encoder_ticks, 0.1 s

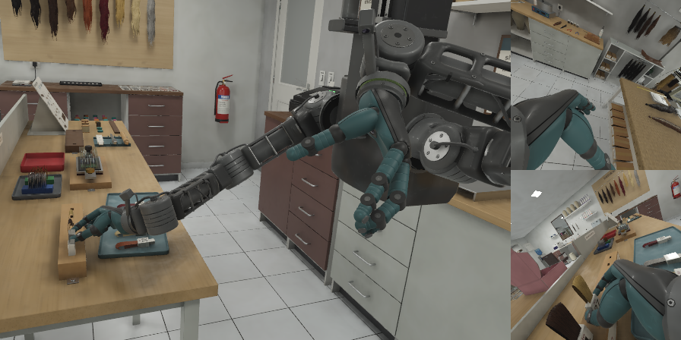R joints 53 13 -66 69 -18 -88 162, 738 -155 62, 88 0 -47, 1 -100 3, 19, tips 15 23 124, 15 67 126, 6 45 63, -10 43 56. L joints 17 100 12 131 -113 101 -16, 453 456 380, 81 1 -59, 25 -91 33, 96, tips 15 12 123, 21 -106 124, 4 -106 125, -13 -107 122. Torso joints 537. Base. Camera 692 826 512, -36 -89 -28, -93 36 8
2649,2198,1301,2828,1849,1050,3890,19,15,23,124,15,67,126,6,45,63,-10,43,56,2236,3184,2180,3539,762,3199,1864,96,15,12,123,21,-106,124,4,-106,125,-13,-107,122,537,0,0,2048

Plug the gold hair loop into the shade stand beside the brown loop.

2650,2200,1311,2842,1873,1032,3854,30,15,15,124,15,77,126,6,43,70,-10,42,61,2236,3184,2180,3539,762,3198,1864,96,15,12,123,21,-106,124,4,-106,125,-13,-107,122,537,0,0,2048
